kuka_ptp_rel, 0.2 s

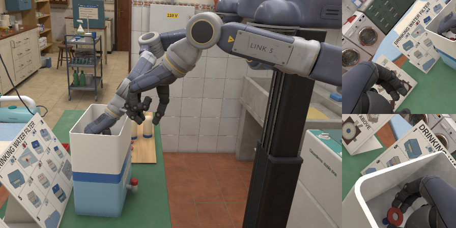R joints 11 72 -108 74 40 -47 67, 545 42 219, 0 0 -100, 92 38 0, 25, tips 16 27 124, 24 67 125, 6 67 125, -10 42 57, -21 41 52. L joints 98 93 -77 118 98 -63 1, 391 325 471, 0 -1 -100, -94 35 0, 20, tips 15 -30 124, 24 -65 126, 6 -65 126, -10 -40 66, -21 -39 59. Torso joints 820. Base. Camera 418 972 740, -11 -92 -37, -99 10 6

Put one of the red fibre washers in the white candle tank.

R: PTP_REL {A1 -0.17, A2 -1.21, A3 -0.27, A4 -0.71, A5 -1.31, A6 0.52, A7 0.51}
R: GRIP(10.0)
L: GRIP(19.9)
